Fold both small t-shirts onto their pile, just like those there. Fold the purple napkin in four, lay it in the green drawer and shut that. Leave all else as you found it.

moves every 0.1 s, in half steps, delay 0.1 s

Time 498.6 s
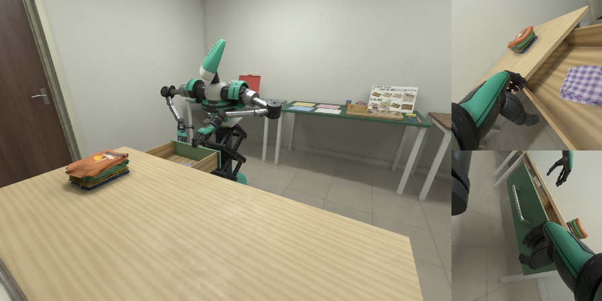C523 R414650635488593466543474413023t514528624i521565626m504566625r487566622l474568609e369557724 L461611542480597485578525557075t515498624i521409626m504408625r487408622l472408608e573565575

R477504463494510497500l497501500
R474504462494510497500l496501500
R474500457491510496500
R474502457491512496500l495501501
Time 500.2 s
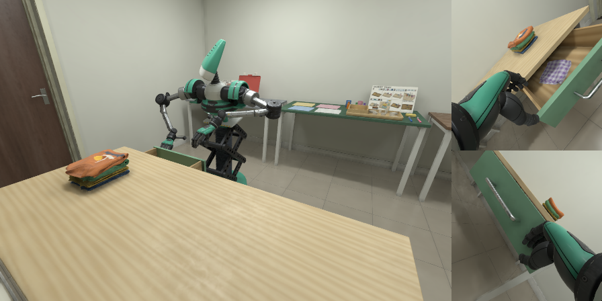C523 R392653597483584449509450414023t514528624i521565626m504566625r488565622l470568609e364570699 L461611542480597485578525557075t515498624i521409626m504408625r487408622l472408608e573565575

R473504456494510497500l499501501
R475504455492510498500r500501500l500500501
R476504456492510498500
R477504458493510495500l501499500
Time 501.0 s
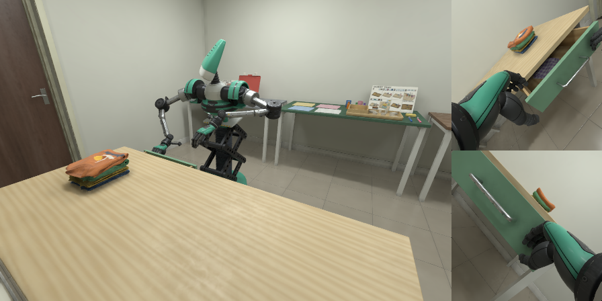C523 R381655579479579443494440420023t514528624i521565626m504566625r488564621l472568609e366578687 L461611542480597485578525557075t515498624i521409626m504408625r487408622l472408608e573565575

R481502470496508497500e505506472
R484502472496508497500r499503501
R485502474496506497500
R487502477496506497500
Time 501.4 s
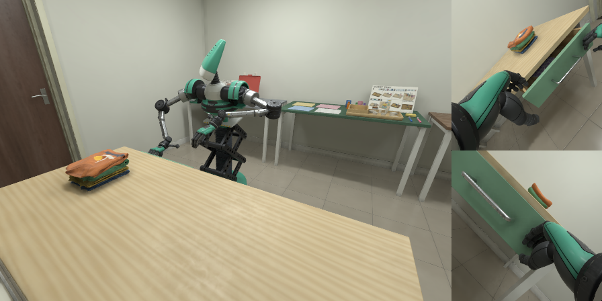C523 R377656572476577441488438423023t514528624i521565626m504566625r487565622l473568609e367580681 L461611542480597485578525557075t515498624i521409626m504408625r487408622l472408608e573565575

R487502482496504497500
R488502484497504499500
hold
R498500497m500500501r500502500
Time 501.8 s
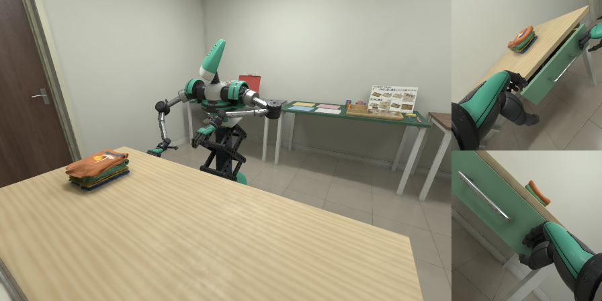C523 R375656567475576440485436425023t514528624i521565626m504565625r487566622l473568609e369582678 L461611542480597485578525557075t515498624i521409626m504408625r487408622l472408608e573565575

hold
hold
R497500495
R493500488
R491500484
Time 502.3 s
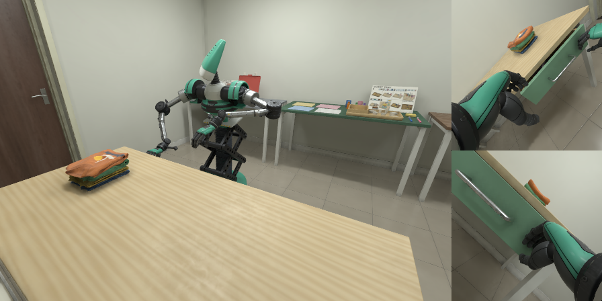C523 R374656567475576440484435425022t514528624i521565626m504565626r487566621l473568609e369583678 L461611542480597485578525557075t515498624i521409626m504408625r487408622l472408608e573565575

R491500484
R492500486
R492500486
R495500491
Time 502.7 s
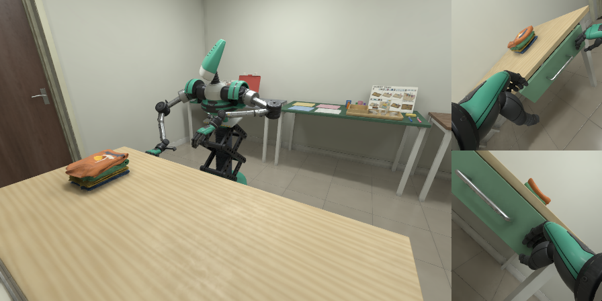C523 R372656564475576440484435425022t514528624i521565626m504565626r487566621l473568609e370583676 L461611542480597485578525557075t515498624i521409626m504408625r487408622l472408608e573565575

Rm500501499
hold
hold
R495500491m500500501
R491500484r500501500
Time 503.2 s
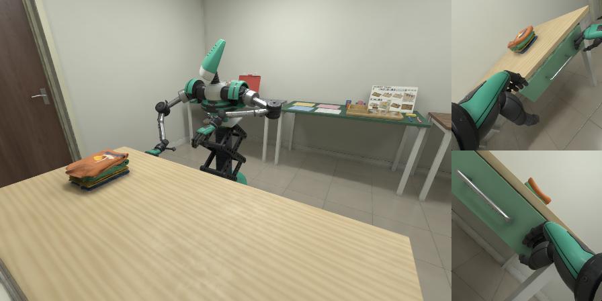C523 R372656563475576440484435425022t514528624i521565626m504565625r487566622l473568609e370583675 L461611542480597485578525557075t515498624i521409626m504408625r487408622l472408608e573565575

hold
R497500495
hold
hold
R495500491r500502501
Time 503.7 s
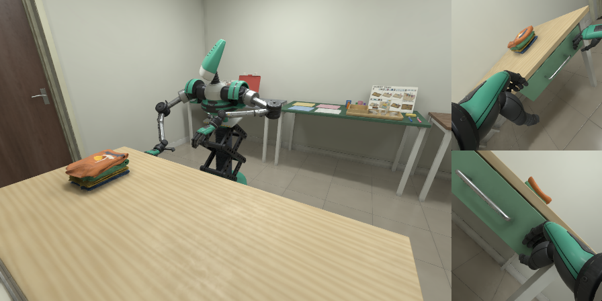C523 R370656561475576440484435425022t514528624i521565626m504565626r487566621l473568609e370583674 L461611542480597485578525557075t515498624i521409626m504408625r487408622l472408608e573565575

R492500486
R493500488
hold
hold
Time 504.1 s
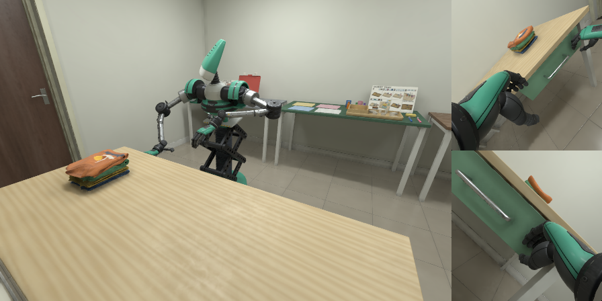C523 R369656559475576440484435425022t514528624i521565626m504565626r487566622l473568609e371584672 L461611542480597485578525557075t515498624i521409626m504408625r487408622l472408608e573565575

hold
R495498491
R492498486
R491500489m500501500
hold
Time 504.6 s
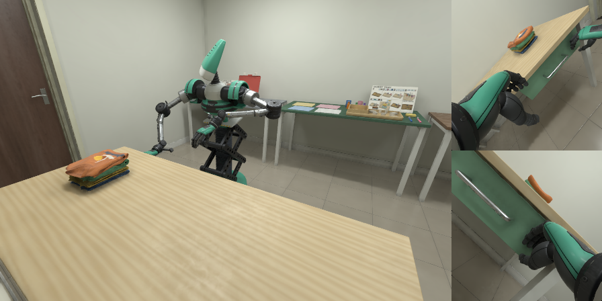C523 R368656557475576440484435425022t514528624i521565626m504564625r488565621l473568609e371584671 L461611542480597485578525557075t515498624i521409626m504408625r487408622l472408608e573565575

hold
Rm499503500
R497500495
R496500493r500504501
R492500491m500504501
Rr500505501
Rm499506502
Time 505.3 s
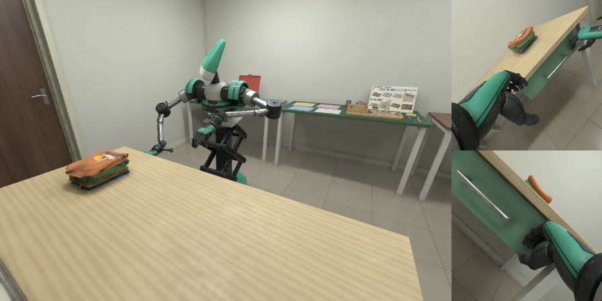C523 R368656557474575440485435426021t514528624i521565626m504563624r488563621l473568609e371584671 L461611542480597485578525557075t515498624i521409626m504408625r487408622l472408608e573565575

Rr499506501
Rm499507503r499507501
Rm499508503 Lt500501500i500499500r500499500l500498499
R497502499r499508502
R500500504r499508502 Lt500502500i500498500m500498500r500498500l500497499
R506500510m500507502
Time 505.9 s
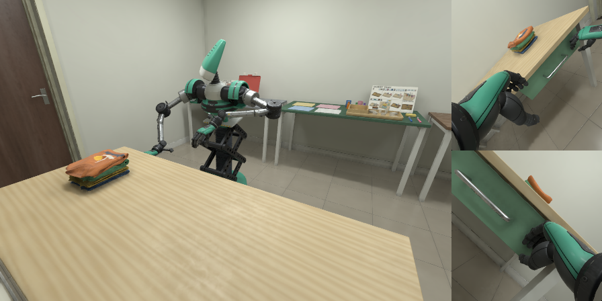C523 R368656558474575439485435426022t514528624i521565626m504565625r488565621l473568609e371584671 L461611542480597485578525557076t515499624i521408626m504408625r487408622l473408608e573565575

R510498517e491490509 Lt500502500i500498500m500498500r500498500l499496498
R514500524m500501500r500499500
R515498526m500496499r501496499 Lt500502500i500498500m500498500r500498500l500498499
R517500527m500495498r501495499
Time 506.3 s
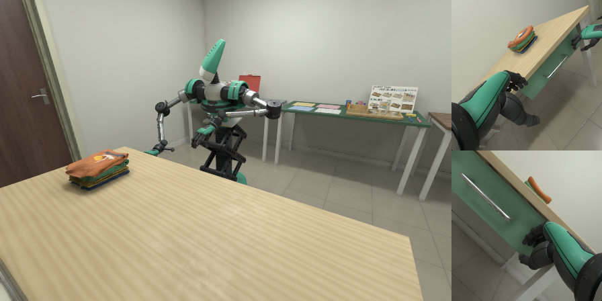C523 R370656561475576440484435425025t514528624i521565626m504571627r487571623l473568609e370583673 L461611542480597485578524557080t515501624i521406626m504406625r487405622l473407608e573565575

R516498528 Lt500502500i500498500m500498500r501497500l499495498
R517498530m500498499 Ll499496498
R517498530t501497500i500503500m500502500r500502500l500503500 Lt500502500i500498500m500497500r500497500l500496498
R517496530502498499500t501496500i500505500m500504500r500504500l500505500 Ll500498499
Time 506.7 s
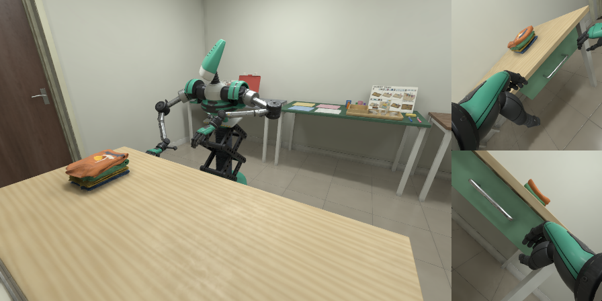C523 R374656567475576440484436425023t514528624i521565626m504566625r488566622l473568609e369582678 L461611542480597485578525557085t515503624i521403626m504404625r488403622l472403606e573565575

R515494531503498498500t500498500i500502500m500502500r500502500l500503500 Lt500502500i500498500m500497500r500498500l500498499
R515492531505496497500t500494500i500506500m500506500r500506500l500506500 Li500498500l500498499
R516488532506496499500t500498500i500502500m500502500r500502500l500502500 Lt500502500i500498500m500498500r500498499l500498499
R513484532506496499500t500493500i500507500m500507500r500507500l500506500 Lt500502500i500498500
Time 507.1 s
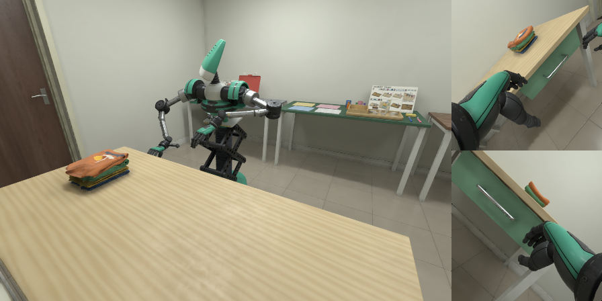C523 R377655574477578441485438423031t515524624i521570626m504570625r488570622l473573609e367580684 L461611542480597485578525557090t515506624i521401626m504400625r488400622l472401605e573565575

R512482530505496497500t500498500i500501500m500501500r500502500l500501500 Lt500502500i500498500m500498500r500498500l500499499
R510480531505496497500t500493500i500506500m500506500r500506500l500506500 Lt500502500r500498500l500499499
R510478531506496499500t500498500i500501500m500501500r500501500l500502500e490472526 Lt501502500i500499500m500497500r500498500
R509478529506496499500t500494500i500507500m500506500r500506500l500506500 Li500499500r500498500l500500501
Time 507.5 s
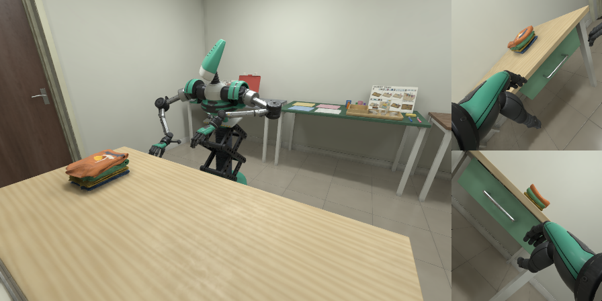C523 R380651581479580444486441420042t515518624i521575626m504575625r488576622l473578609e365576690 L461611542480597485578525557096t514509624i521398625m504398625r488398622l472399604e573565575

R508476527505496497500t500499500i500502500m500501500r500502500l500501500 Lt500502499i500498499m500498500r500498500l500500501
R507476528503496498500t500494500i500506500m500506500r500507500l500504500
R506476527504496500500t500498500i500501500m500502500r500502500l500502500 Li500498499m501498500r500498500l500498499
R504478523504496500500t500493500i500506500m500507500r500506500l500507500 Lt500501500l500497498
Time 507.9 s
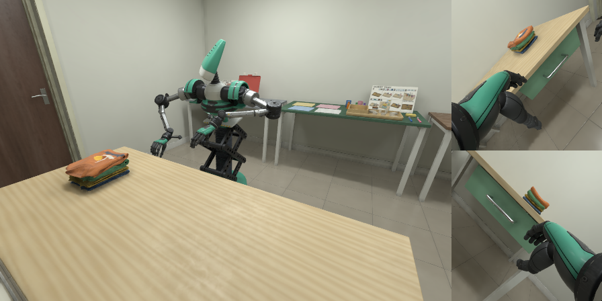C523 R382646587482583447488444418051t515514625i521580626m504580625r488581622l473582609e364571696 L461611542480597485578525557096t515510623i522397625m503396625r487395621l472399604e573565575

R505478520503496498500t500498500i500502500m500502500r500501500l500502500 Lt500499501i499500501m500501500r500501500l500498499
R504482519503498498500t500493500i500506500m500506500r500506500l500504499 Lt500501500i499499500m500499500r500499500l500498499
R503484514503498498500t500490500i500510500m500510500r500510499l500508497 Li500499500r500499500
R502490508t500485500i500515500m500515500r500514499l500511496
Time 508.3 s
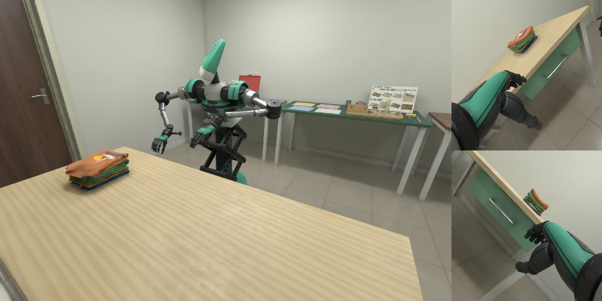C523 R383642592483584449489447416062t515508625i521585626m504585625r488586622l473587609e363567702 L461611542480597485578525557096t515511623i521395624m504395625r487394621l472398603e573565575

Rt500484499i500513500m501517500r500516500l500512495
Rt501489498i500508499r500509500
Ri500505498r500506500l499506497
Rr500503500
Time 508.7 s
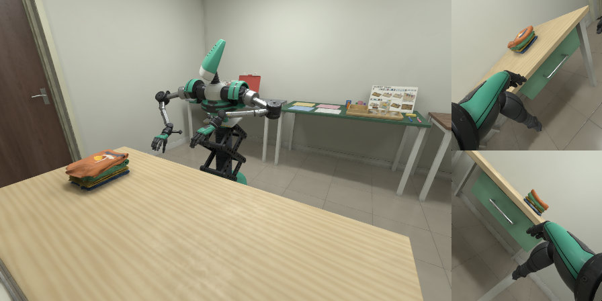C523 R383640593484585449490448415096t515490624i521602625m504605626r488604622l473602604e363566703 L461611542480597485578525557096t515512623i521394624m504394625r487393621l472396602e573565575

Rt500499500
hold
hold
hold
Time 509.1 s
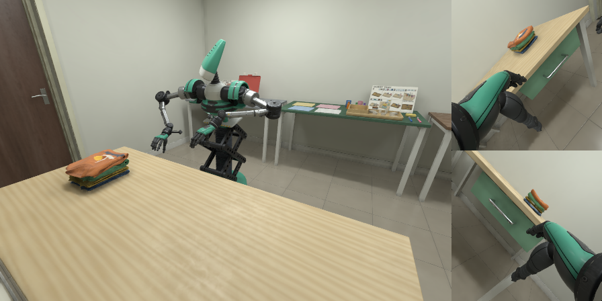C523 R383640593484585449490448415096t515488623i521601626m504606626r487607622l472604602e363566703 L461611542480597485578525557096t515512623i521394624m504394625r487393621l472396602e573565575

hold
hold
hold
hold
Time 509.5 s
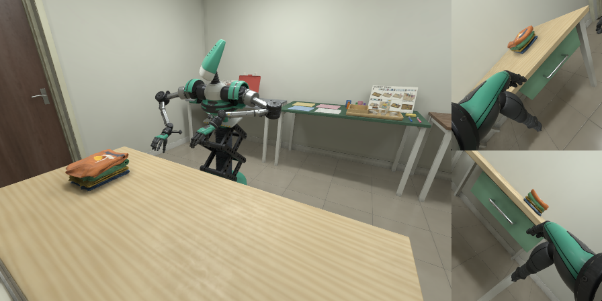C523 R383640593484585449490448415096t515488623i521601626m504606626r487607622l472604602e363566703 L461611542480597485578525557096t515512623i521394624m504394625r487393621l472396602e573565575

hold
hold
hold
hold
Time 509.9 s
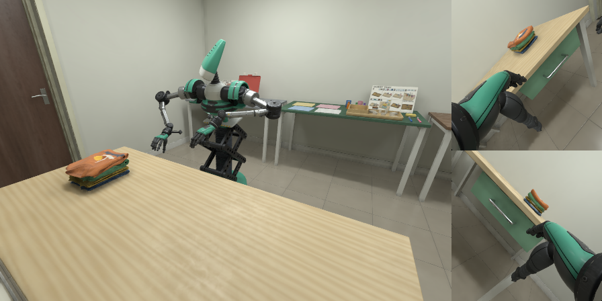C523 R383640593484585449490448415096t515488623i521601626m504606626r487607622l472604602e363566703 L461611542480597485578525557096t515512623i521394624m504394625r487393621l472396602e573565575

done
